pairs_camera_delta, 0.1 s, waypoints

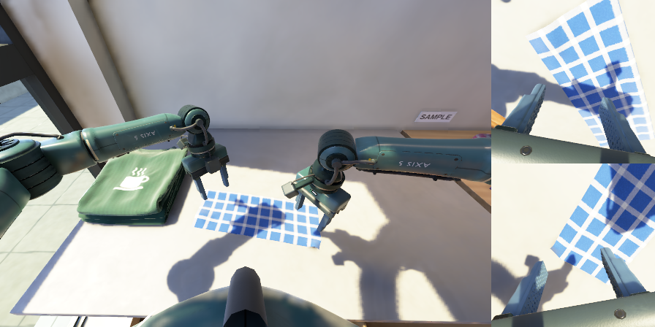R 165 133 481, 0 75 66, -56 -55 62, 65. L -89 73 545, 16 85 51, 76 -43 48, 65. Base. Head 0 41. Camera 1341, 0 -75 -66

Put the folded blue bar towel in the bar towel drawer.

R: position x=-7 y=-1 z=+2 rotation rx=+0.0 ry=+7.1 rz=+6.3 | L: position x=+8 y=-4 z=+6 rotation rx=+0.5 ry=+3.0 rz=+2.6 | base forward=+0 left=+0 turn_left=+0.0 | head pan=+0.0 tilt=+0.7
